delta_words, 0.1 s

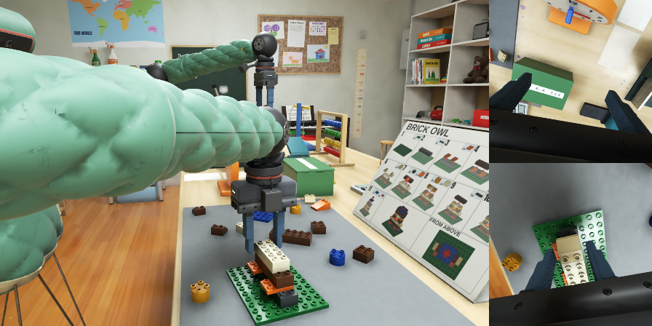R 33 281 570, 0 100 0, 94 0 33, 45. L 70 64 1204, 0 100 0, -26 0 97, 110. Camera 358, 0 22 98, 100 1 0

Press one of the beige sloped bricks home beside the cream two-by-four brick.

R right 0 L right 0
